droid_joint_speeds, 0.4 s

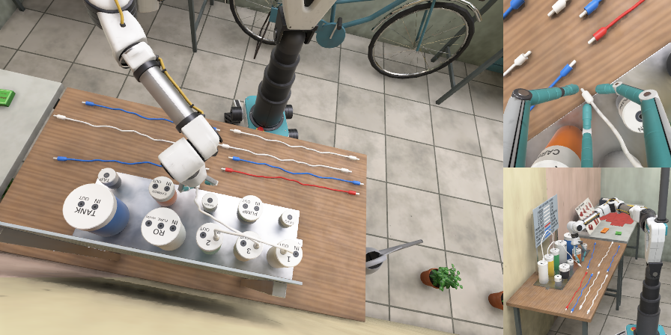R joints 92 62 -111 99 99 -75 28, 507 -382 66, -18 11 -98, 98 11 -17, 30, tips 0 -22 199, 19 11 199, -19 11 200. Torso joints 368. Base. Camera 808 -358 909, -36 17 -92, 13 98 13

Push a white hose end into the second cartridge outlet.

[-0.10, -0.03, -0.01, -0.12, 0.00, 0.06, 0.02, 0.83, 0.000, 0.000, 0.000, 0.000, 0.000, 0.000, 0.000, 0.000, 0.000, 0.000, 0.000, 0.000, 0.000]
